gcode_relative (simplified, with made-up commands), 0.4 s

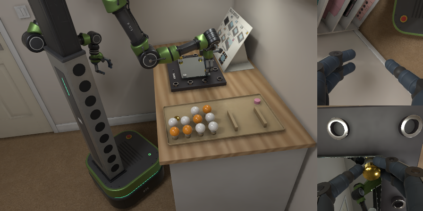R 535 -353 866, 0 0 -100, -57 -82 0, 19, tips 0 -19 145, 12 13 146, -12 20 147. L 164 219 842, 39 0 -92, -92 0 -39, 46, tips 0 32 145, 12 -31 147, -12 -30 147. Base. Camera -439 -1171 1594, 46 65 -61, 75 -65 -12

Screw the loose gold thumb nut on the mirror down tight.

T1 G91 G1 X0.0 Y0.0 Z0.0 A0.0 B0.0 C0.0 S38.0
T1 M100 (thumb) 0.0 -6.7 1.0
T1 M100 (index) 0.0 14.4 1.0
T1 M100 (middle) 0.0 4.6 0.0
T2 G91 G1 X0.0 Y0.0 Z0.0 A0.0 B0.0 C0.0 S45.7
